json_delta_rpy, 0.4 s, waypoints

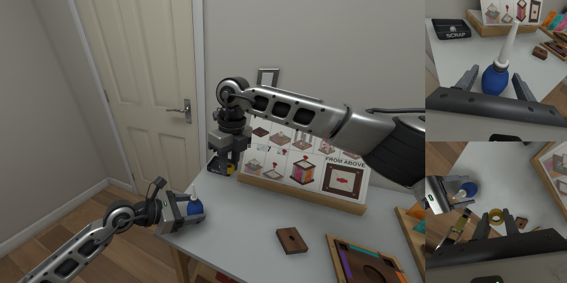R 461 23 202, 0 0 -100, 72 -70 0, 30. L 429 120 58, 56 -72 -41, -79 -62 0, 74. Base. Camera 130 15 456, 88 15 -46, 17 -99 0

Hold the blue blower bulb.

{"right": {"position": {"x": -28.2, "y": 86.5, "z": -4.3}, "rotation": {"roll": 0.3, "pitch": -0.3, "yaw": -5.4}, "grip": 0.00}, "left": {"position": {"x": 0.5, "y": 0.4, "z": -12.8}, "rotation": {"roll": -1.3, "pitch": -1.6, "yaw": -1.4}}}
